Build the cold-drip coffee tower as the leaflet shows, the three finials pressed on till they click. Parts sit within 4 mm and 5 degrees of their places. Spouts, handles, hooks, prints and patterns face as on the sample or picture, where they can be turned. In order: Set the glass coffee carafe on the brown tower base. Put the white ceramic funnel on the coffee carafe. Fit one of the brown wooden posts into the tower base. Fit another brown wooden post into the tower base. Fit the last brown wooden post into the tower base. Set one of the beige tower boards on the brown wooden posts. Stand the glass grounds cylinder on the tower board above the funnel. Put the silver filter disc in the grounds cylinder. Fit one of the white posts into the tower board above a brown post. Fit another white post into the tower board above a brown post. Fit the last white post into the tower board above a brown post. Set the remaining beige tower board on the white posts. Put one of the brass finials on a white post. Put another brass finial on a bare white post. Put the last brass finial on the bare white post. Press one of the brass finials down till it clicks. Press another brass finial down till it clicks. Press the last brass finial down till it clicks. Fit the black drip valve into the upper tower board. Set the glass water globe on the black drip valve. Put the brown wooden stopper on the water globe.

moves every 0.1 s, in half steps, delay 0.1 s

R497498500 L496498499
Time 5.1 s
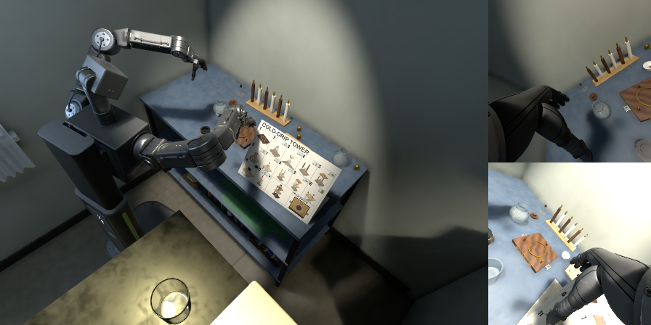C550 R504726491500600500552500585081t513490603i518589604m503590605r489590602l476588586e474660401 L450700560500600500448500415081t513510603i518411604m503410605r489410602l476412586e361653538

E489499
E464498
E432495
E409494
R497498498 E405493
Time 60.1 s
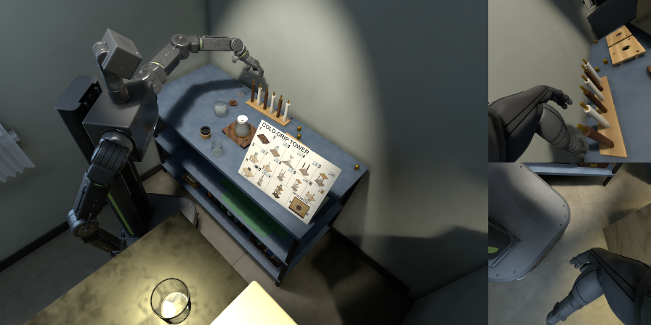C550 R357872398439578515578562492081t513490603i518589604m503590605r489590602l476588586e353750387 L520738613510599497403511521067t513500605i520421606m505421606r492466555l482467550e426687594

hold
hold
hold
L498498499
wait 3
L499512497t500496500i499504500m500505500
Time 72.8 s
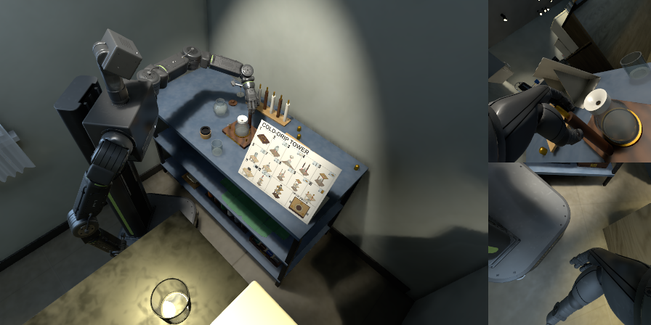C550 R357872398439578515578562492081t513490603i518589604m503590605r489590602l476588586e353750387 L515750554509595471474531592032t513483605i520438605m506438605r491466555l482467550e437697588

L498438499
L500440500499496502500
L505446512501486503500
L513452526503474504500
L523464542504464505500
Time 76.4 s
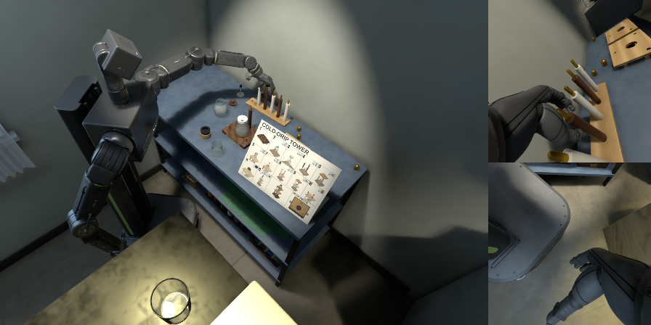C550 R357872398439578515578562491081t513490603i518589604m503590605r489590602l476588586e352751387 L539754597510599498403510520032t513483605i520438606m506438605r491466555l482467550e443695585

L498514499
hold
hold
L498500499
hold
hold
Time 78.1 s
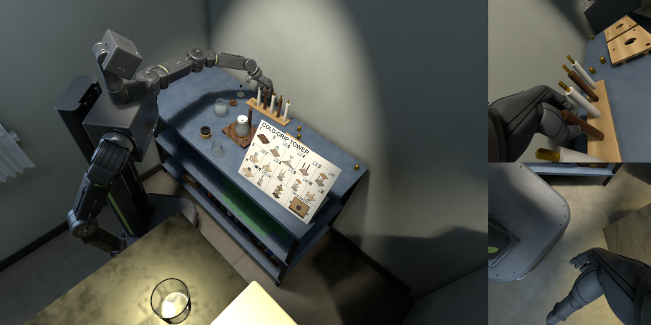C550 R357872398439578515578562492081t513490603i518589604m503590605r489590602l476588586e352751387 L539757597510599498403510520016t513478605i520450606m506449606r491466555l482467550e444697584

Lt501486496i499506498m499502498r500500497l501500498
Lt501490498i499505499
L496494498t501490497i499506498m500504498l501499498
L496480498r500500498l501500498
L497462496r500500498
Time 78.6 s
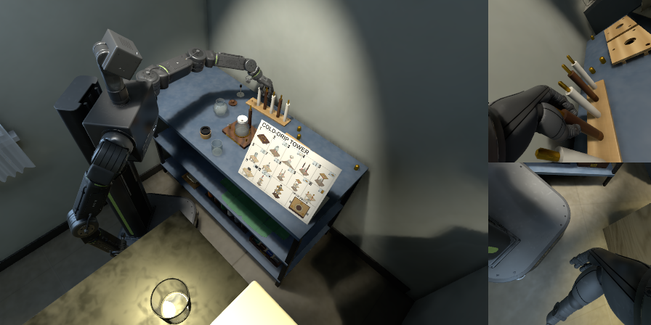C550 R357872398439578515578562492081t513490603i518589604m503590605r489590602l476588586e352751387 L539756597510599498403510520013t513475604i520450606m505448605r491466552l483467547e443697584

L495448488501496498500i499506498m500505498r500500498l500500498
L494438474501494498500r500500498l500500498
L488440443500490500500t501490497r500500498
L481446414500486500500t501488497i499507498m499505498r500500498l500500498
L475458388500482500500t501487497m499506498r500499498
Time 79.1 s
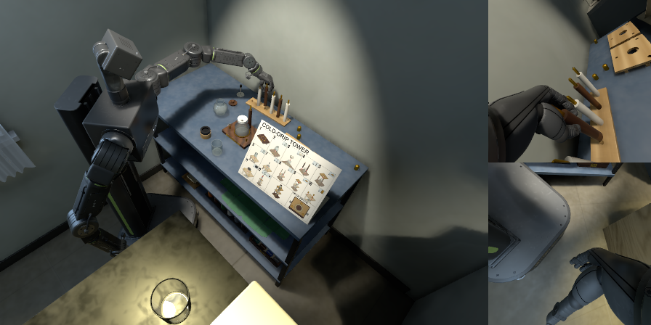C550 R357872398439578515578562492081t513490603i518589604m503590605r489590602l476588586e352751387 L538746592510599499402510516013t512475604i520450606m506448605r492466550l482467545e440692587

L473466375498482499500l500499499e469474515
L471474370498480499500e484478507
L472480368498480499500t502488496r500499499
L470486367500480500500
L472490368500482500500
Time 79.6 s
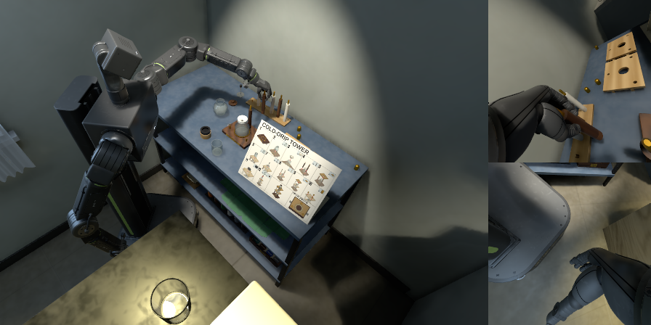C550 R357872398439578515578562492081t513490603i518589604m503590605r489590602l476588586e353751387 L532741563510599501401510501013t513475604i521451606m505448605r492465548l482466543e435687590

L472492368498482499500
L471496370498480499500e545488472
L471500370497480501500e556492465
L471506370499480502500e563488457
L473514375499482502500
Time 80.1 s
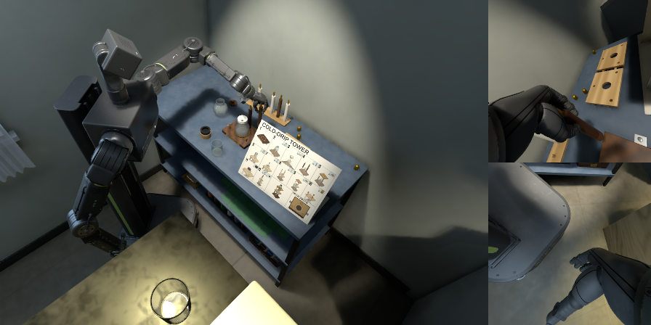C550 R357872398439578515578562492081t513490603i518589604m503590605r489590602l476588586e353750387 L526740536510599501401510488013t513475604i521451606m505449605r492465548l482466543e444685584

L476522386500484500500
L480528416500486500500
L487528445
L490524472r500499499l500499499
L496514486498498499500i498507497
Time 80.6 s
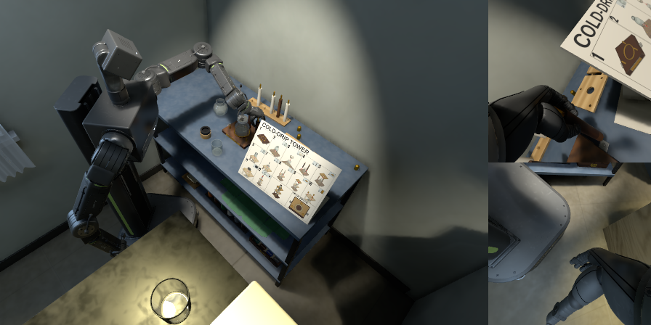C550 R357872397439578515578562492081t513490603i518589604m503590605r489590602l476588586e352751387 L523745520510599503403510479013t513475604i521451606m505449605r492465548l482466543e453686576

L496508495
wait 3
L498498499
hold
hold
L484500507502498501500
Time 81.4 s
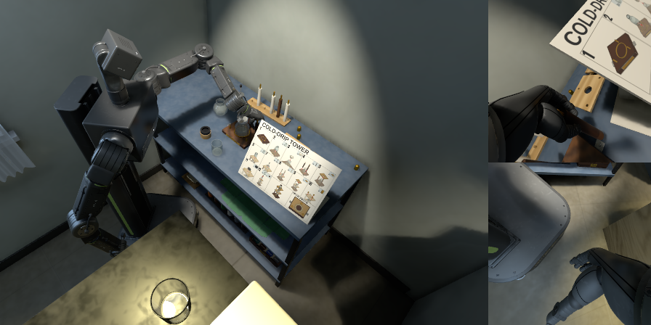C550 R357872398439578515578562492081t513490603i518589604m503590605r489590602l476588586e352751387 L523747519510599502403510478013t513475604i521451605m505449605r492464547l482465542e455687575

L470500518
L454500530503500504500
L445502534503500504500
L449502531503500504500
L459504525
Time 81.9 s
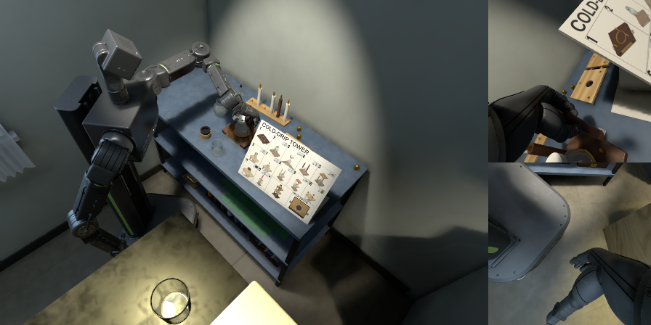C550 R357872398439578515578562492081t513490603i518589604m503590605r489590602l476588586e352751387 L515747523509600503403509478013t513475604i520451605m505449605r492464547l482465542e450687579

L473504515501500503500
L484504507
L492506502
L496508503e501496498
L499512502
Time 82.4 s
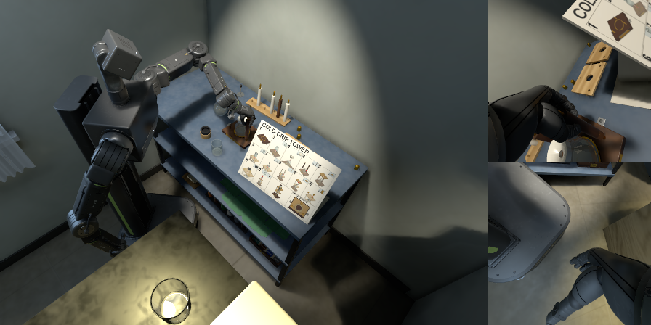C550 R357872398439578515578562492081t513490603i518589604m503590605r489590602l476588586e352751387 L511748526507600504403508478013t513475604i520451605m505449605r492464547l482465542e446688582

L500514500
L498512499
hold
hold
hold
hold
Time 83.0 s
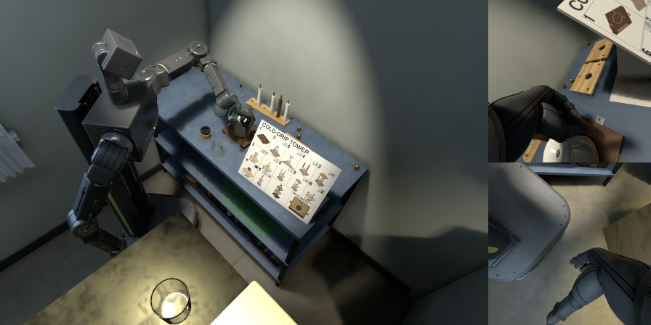C550 R357872398439578515578562492081t513490603i518589604m503590605r489590602l476588586e353750387 L511751526507600504403508478013t513475604i520451605m505449605r492464547l482465542e447688582

Lt500494499i499504499m500503499
Lt500499500i500500501m500501500
Lt500501500i500499500m500499500
Lt500501500i500498500m500498500
Lt500502500i500498499m500497500
Lt500502500i500497500m500497500
Lt500508500i500490500m500492500r500501503l500501503
Lt500506500
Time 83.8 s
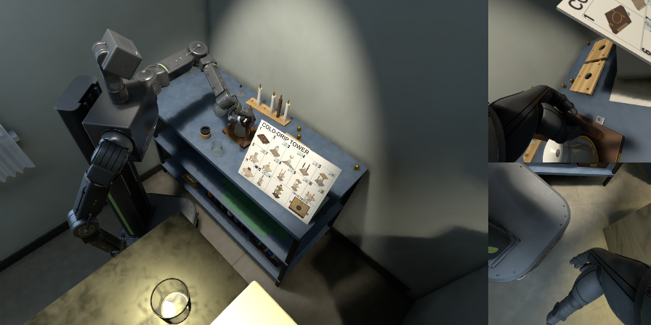C550 R357872398439578515578562492081t513490603i518589604m503590605r489590602l476588586e353750387 L511751526507600504403508478022t512479605i521446606m505444605r492464547l482465543e447688582

Lt500504500i499493500r500502506l500502505
Lr500500504l500501502
hold
Lr500500502l501500501
L498500499501500498500
L497500501501500494500
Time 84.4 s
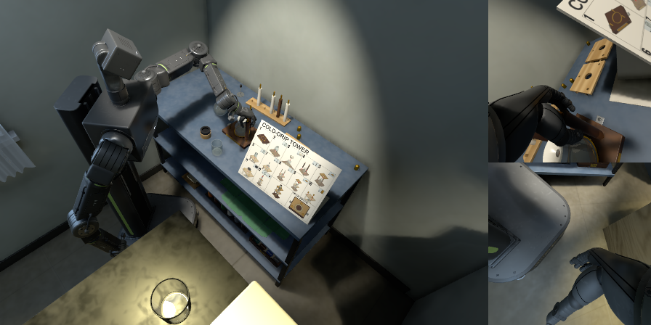C550 R357872398439578515578562492081t513490603i518589604m503590605r489590602l476588586e353750387 L511751526507600504403508478032t512483605i520439606m505439605r492465553l482467547e447688582

L496500500501500489500r500500501l500500501
L495502502501500485500l500500501
L495502502501500485500l500500502
L496504500501500485500r500501501
L496502500501500485500
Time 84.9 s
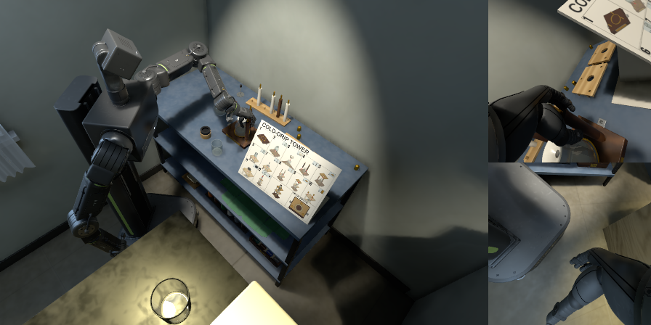C550 R357872398439578515578562492081t513490603i518589604m503590605r489590602l476588586e353750387 L511751526514599505404515478032t512483605i520439606m505439605r492465555l482467549e446689583

L496502500501500485500
L496502500501500485500
L496502500501500485500
L497506501503500486500
L497512501502502488500
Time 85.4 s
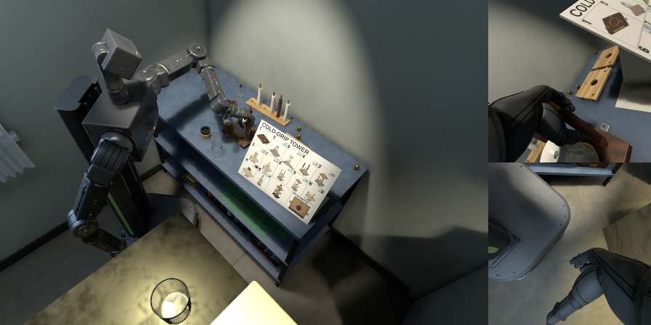C550 R357872398439578515578562492081t513490603i518589604m503590605r489590602l476588586e353750387 L510752527525597506406526478032t512483605i520439606m505439605r492466556l482467550e445691583

L498516499
L498522499
L498526499
L497532501
L499536502
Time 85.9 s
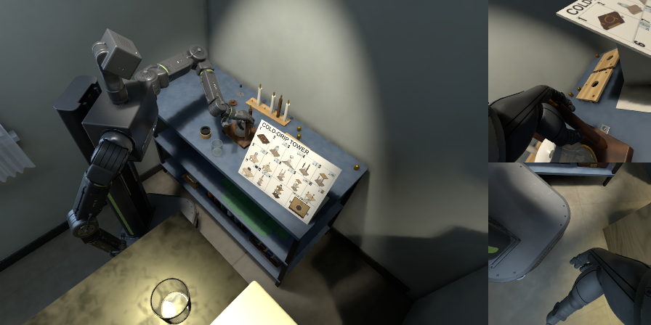C550 R357872398439578515578562492081t513490603i518589604m503590605r489590602l476588586e353750387 L510755527531595507407531479032t512483605i520439606m505439605r492466556l482467550e445694583

L501540503
L503536504e509510491
Li500499499e508502493
hold
hold
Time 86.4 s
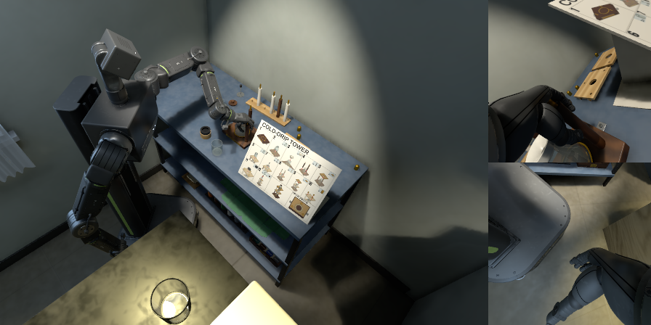C550 R357872398439578515578562492081t513490603i518589604m503590605r489590602l476588586e353751387 L510758526531595507407532479032t512483605i520439605m505439605r492466556l482467550e446695582

hold
Lm501499500
hold
Li500500501
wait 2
L501516503i500501500
L501504503
L501488503m499501500
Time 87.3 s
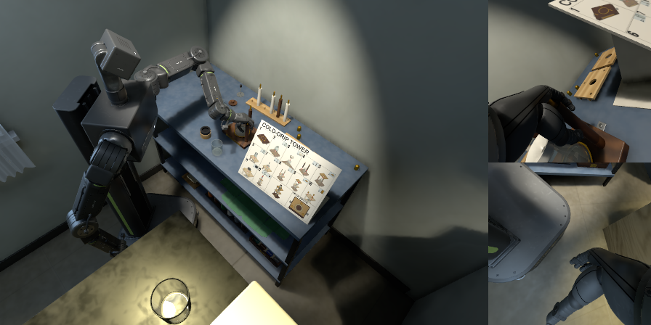C550 R357872397439578515578562492081t513490603i518589604m503590605r489590602l476588586e353751387 L510758526531595507407532479033t512483605i520438606m506438605r492466556l482467550e446695582

L502470501
L502450501i500501500
L500436500
L497432501
L496432498
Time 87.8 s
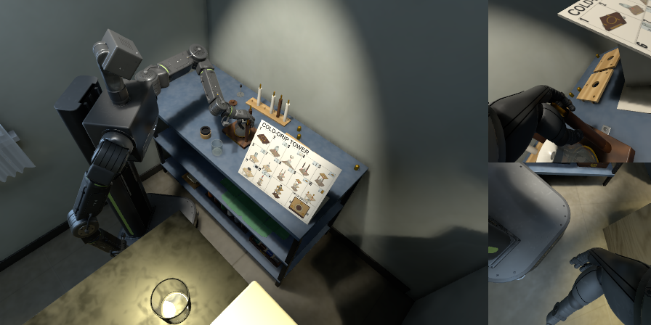C550 R357872398439578515578562492081t513490603i518589604m503590605r489590602l476588586e353750387 L511752527530595507407531479032t512483605i520439605m505439605r492466556l482467550e444692584

L500434500i500499500
L503434504e486472508
L509434512499500502500
L529440534500500504500
L551448560499500506500
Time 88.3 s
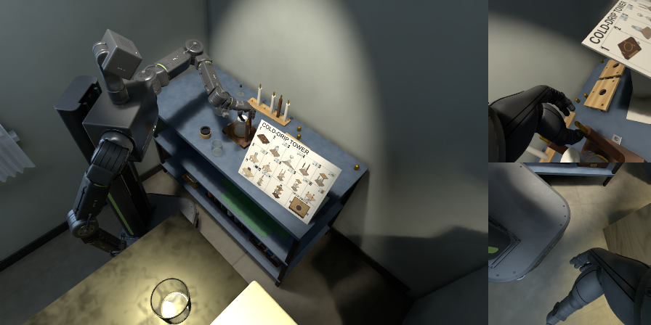C550 R357872398439578515578562492081t513490603i518589604m503590605r489590602l476588586e352751387 L512737528530595506407530479033t512483605i520438605m505439605r492466556l482467550e441686586

L573464583500502509500
L586476597497502510500
L592486603497502510500
L592492606497502510500e507490495
L592498606499502511500
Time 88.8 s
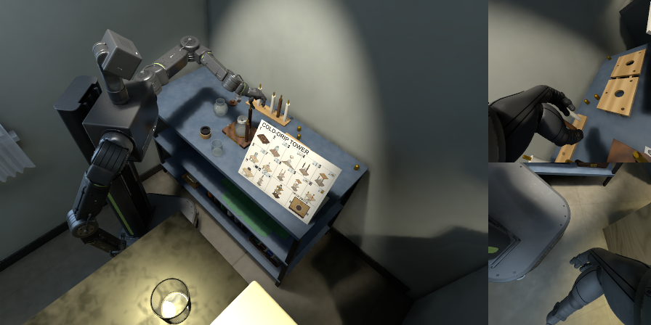C550 R357872398439578515578562492081t513490603i518589604m503590605r489590602l476588586e352751387 L525731543523597505405524480033t512483605i520438605m505439605r492466556l482467550e437685588

L592502606500502509500
L592508606500500509500
L592512606498500508500
L588516601498500508500
L581524593498502508500
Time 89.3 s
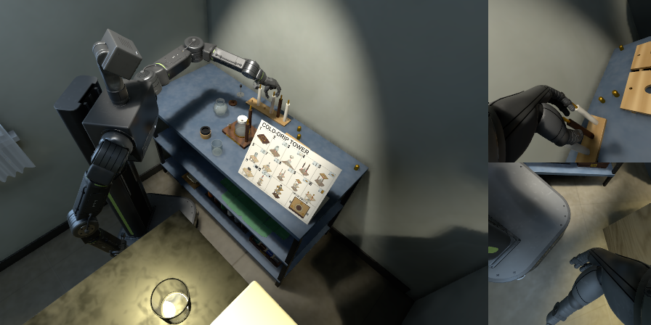C550 R357872398439578515578562492081t513490603i518589604m503590605r489590602l476588586e353750387 L546732567514599503403515481033t512483605i520438605m505439605r492466556l482467550e447684582

L562528570
L540530547503500504500
L522522526
L510516515502500501500
hold
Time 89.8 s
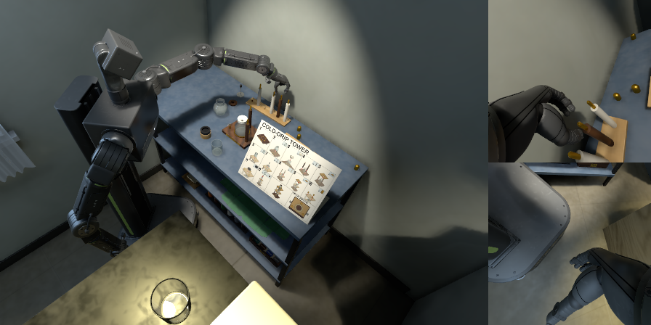C550 R357872398439578515578562492081t513490603i518589604m503590605r489590602l476588586e353750387 L557737579510599502402511482033t512483605i520438605m505439605r492466556l482467550e455688574

hold
hold
hold
hold
L498514499
L498530499
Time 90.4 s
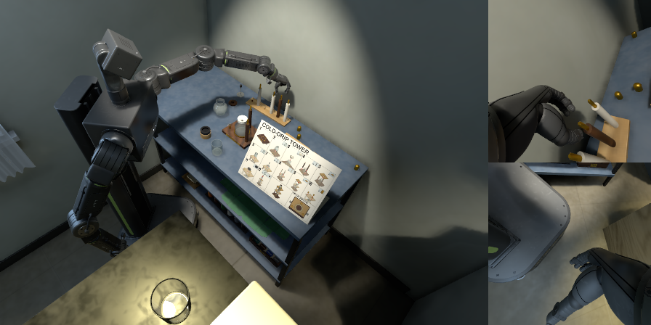C550 R357872398439578515578562492081t513490603i518589604m503590605r489590602l476588586e353750387 L558738580511599502402511482033t512483605i520438605m505439605r492466556l482467550e456688574

L498548499e508514493
L498556499
L498560499
L498562499
L498554499
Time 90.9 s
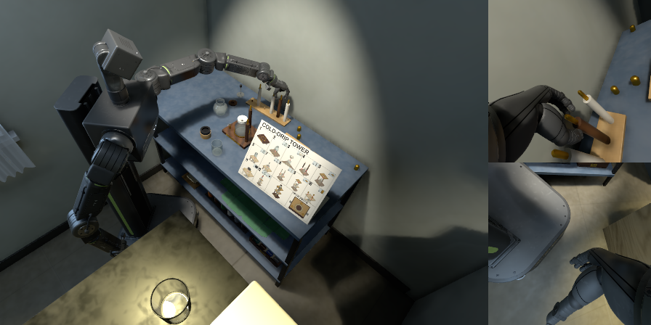C550 R357872398439578515578562492081t513490603i518589604m503590605r489590602l476588586e352751387 L558749580510599502402511482033t512483605i520438605m505439605r492466556l482467550e457692572

L498542499
L497526501
L498514499
hold
hold
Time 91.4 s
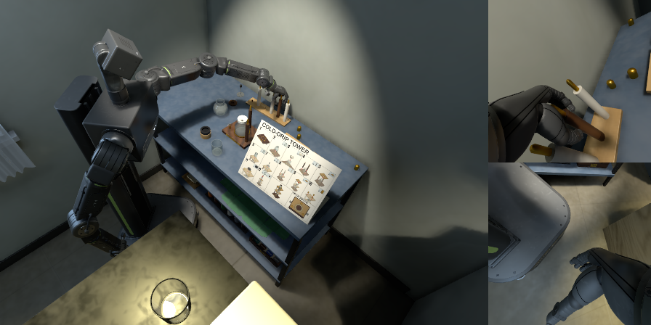C550 R357872398439578515578562492081t513490603i518589604m503590605r489590602l476588586e352750387 L558757580510599502402511482033t512483605i520438605m505439605r492466556l482467550e458696570

L498500499
hold
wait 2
Lt500496500i500503500m500503500
Lt500494500i500506500m500505500
hold
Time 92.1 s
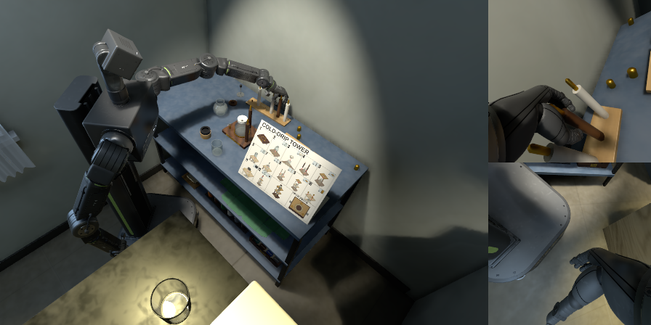C550 R357872398439578515578562492081t513490603i518589604m503590605r489590602l476588586e352751387 L558757580510599502402511482030t512482605i520439605m505440605r492466556l482467550e458696570

Lt500495500i500506500m500505500
Lt500495500i500506500m500505500
Li500506500m500505500
Lt500495500i500506500m500505500
Lt500500499i500501500m500505500
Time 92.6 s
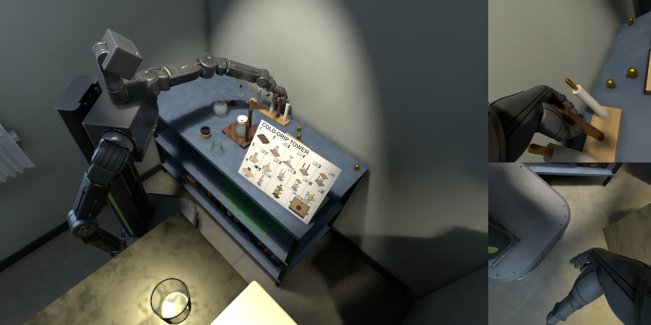C550 R357872398439578515578562492081t513490603i518589604m503590605r489590602l476588586e352751387 L558757580511599502402511482015t512476605i520448606m505448606r492466556l482467550e458696570

Lt501495499i499503499m500501499
Lt501490497i499504498m500502498r500500498l500500499
Lt501486496i499506498m500503498l500500498
Lm500504498r500500497l501500498
L496494498m500505498l501500498
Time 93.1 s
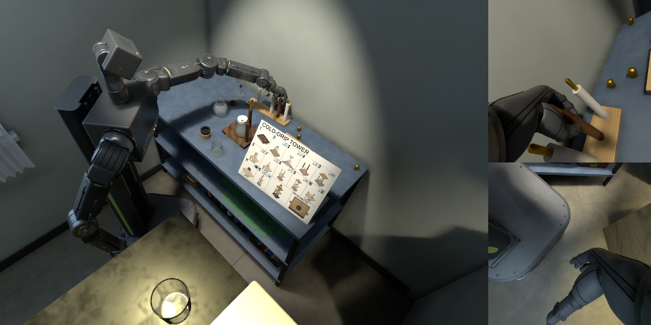C550 R357872398439578515578562492081t513490603i518589604m503590605r489590602l476588586e353751387 L558757580510599502402511482014t512474604i520448606m505448605r492466554l482467549e458696570

L496478498i499507498r500500498l501500498
L494460499r500500498l500500498
L483442498500502500500r500500498l500500498
L466434495500506500500m500506498r500500498l500500498
L432438487500512500500t502488497r500500498
